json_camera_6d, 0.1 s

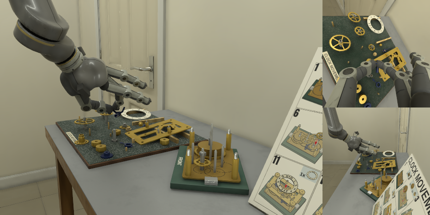R -138 -4 748, 36 55 76, 91 -39 -14, 0, tips 0 -12 175, 30 99 175, 0 9 177, -30 99 175. Base. Camera 267, 1 -97 -22
{"arm": {"position": [-0.138, -0.004, 0.748], "rotation": [-0.220, -0.738, 0.638, 0.908, -0.394, -0.143], "gripper": 0.000, "thumb": [0.000, -0.012, 0.175], "index": [0.030, 0.099, 0.175], "middle": [0.000, 0.009, 0.177], "ring": [-0.030, 0.099, 0.175]}, "base": [0.000, 0.000, 0.000]}

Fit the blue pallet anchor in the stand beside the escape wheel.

{"arm": {"position": [-0.139, -0.005, 0.749], "rotation": [-0.360, -0.675, 0.644, 0.867, -0.497, -0.037], "gripper": 0.000, "thumb": [0.000, -0.006, 0.172], "index": [0.030, 0.099, 0.175], "middle": [0.000, 0.000, 0.173], "ring": [-0.030, 0.099, 0.175]}, "base": [0.000, 0.000, 0.000]}
